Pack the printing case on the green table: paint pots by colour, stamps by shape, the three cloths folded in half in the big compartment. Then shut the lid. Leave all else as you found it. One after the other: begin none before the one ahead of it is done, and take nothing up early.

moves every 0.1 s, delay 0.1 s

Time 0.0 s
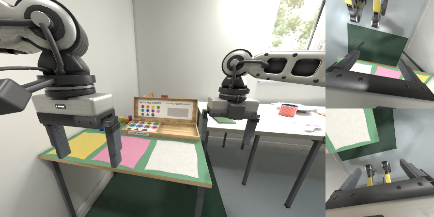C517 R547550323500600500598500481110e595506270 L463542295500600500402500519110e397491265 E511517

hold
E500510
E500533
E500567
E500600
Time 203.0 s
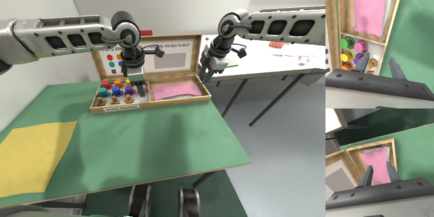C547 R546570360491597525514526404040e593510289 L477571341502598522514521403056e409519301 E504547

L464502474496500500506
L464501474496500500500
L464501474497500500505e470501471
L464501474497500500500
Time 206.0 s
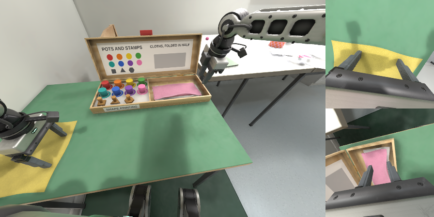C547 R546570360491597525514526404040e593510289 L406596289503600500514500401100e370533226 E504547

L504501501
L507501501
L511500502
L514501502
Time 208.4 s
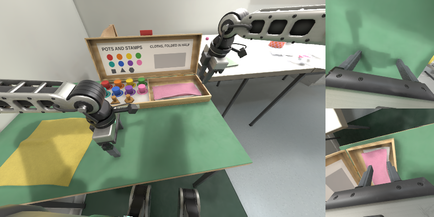C547 R546570361491597525514526404040e593510289 L461597298503600500515500401100e389533287 E504547

L528500505
L525501504
L523501503
R500500500 L521501503
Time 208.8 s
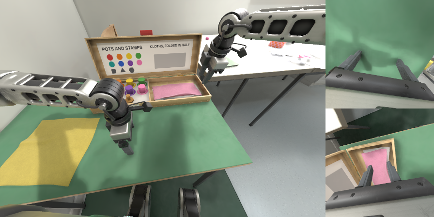C547 R546570361491597525514526404040e593510289 L472597300503600500515500401100e399534296 E504547

L517501503
L513501503
L510501502
L506501501
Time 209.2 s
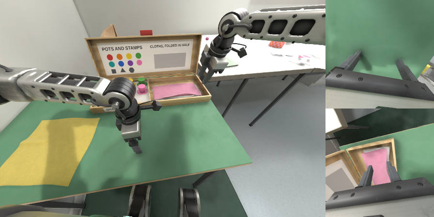C547 R546570360491597525514526404040e593510289 L477597301503600501515500401100e403534299 E504547

L503501501
hold
hold
R497499496500500500503 L498496500499501500497
R494497492500500500505 L496490499499501500494
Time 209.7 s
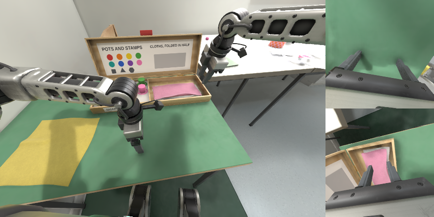C547 R546570360491597525514526404040e593510289 L478597301504600501515500401100e405534300 E504547

R489495489500502500500 L492483499
R485495486499503500500 L490479500500501500494
R478496483498505500500 L486475503500503500500
R474497481497507501500 L482473507500506500495
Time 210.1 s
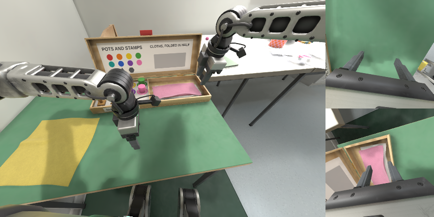C547 R540568355492597524511525404045e592507289 L475590301504600500513499401088e400530297 E504547

R471499481497509501500 L478475512500510499500
R469500483496510501503 L476478516500513499494
R469500484496510501500 L475480519500515500500
R469500483496510501500 L475481520500516500495
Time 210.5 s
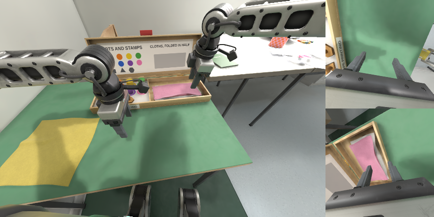C547 R529567348494598521499521402048e587505290 L467580306505600499500499400077e394527291 E504547

R469501482496511501500e478491506 L476482522500516500500
R468500483496511501500 L475484523500515500495
R469500484496510501500 L477487525500513500500
R469500484496510501500 L480490528500512500496
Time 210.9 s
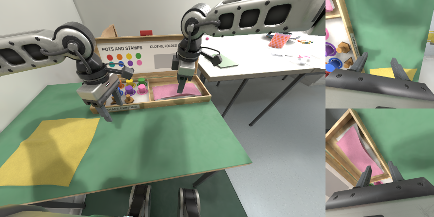C547 R514568340496599516482515403048e576501294 L455572316505600498475499403067e388525285 E504547

R469500483496511501500 L482494531500510500500
R469500483496511501500 L483497533501509500495
R468500483496510501500 L483498534501509500500e505497505
R468501483496510501500 L484498534500509500496
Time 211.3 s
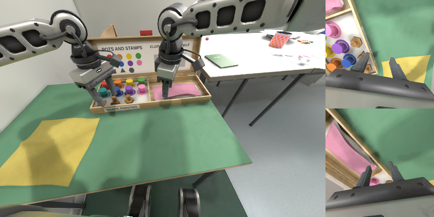C547 R501568333496599510466509406048e565500296 L447570329505600497461500408058e389525286 E504547

R469500483496511501500 L484498534500508500500
R470500484496510501500 L484498534501508500497
R473500485497509501500 L486498530501507500500
R477501487498508501503 L489499524500506500500
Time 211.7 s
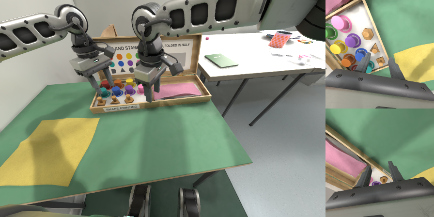C547 R488567326496600505453503412048e555500296 L441568344505600497450500413051e393524291 E504547

R483500491498506501500 L492499518500504500500
R488500494498504501500 L494499513501503500500
R494500497 L496499507
R498500499500500500500
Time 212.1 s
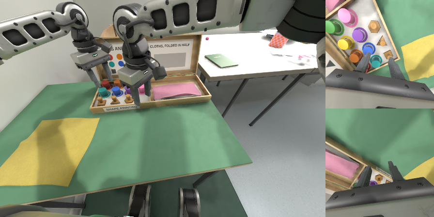C547 R481568322496600503445500416051e550500296 L437568351505600497445500416051e396524293 E504547

hold
hold
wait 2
B500500503
B500500512
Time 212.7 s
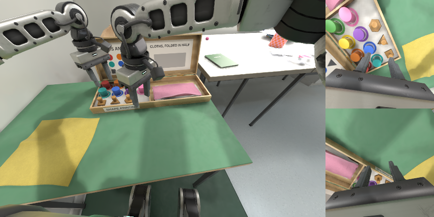C547 R481567322496600503446500416051e550500296 L437568351505600497445500416051e396524293 E504547

B500500526
R499500500 B500500540
L499500499 B500500551
B500500561
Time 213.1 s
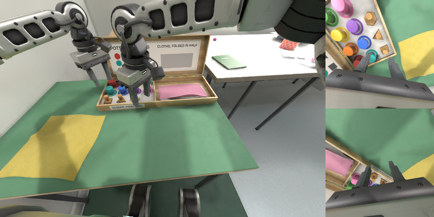C547 R481567322496600503446500416051e548500297 L437568351505600497445500416051e394524290 E504547

R499500499 L499500500 B500500568
Re499496498 L499500500 B500500574
B500500576
B500500576
